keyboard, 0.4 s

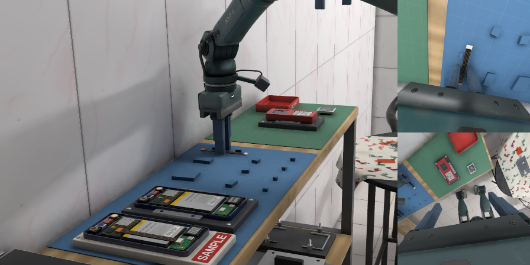R 301 101 1353, 0 100 0, 67 0 75, 110. L 33 369 1154, 0 100 0, -43 0 -90, 18. Camera 382, -1 28 96, 100 4 0

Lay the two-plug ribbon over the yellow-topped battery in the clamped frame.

L> f2 x10
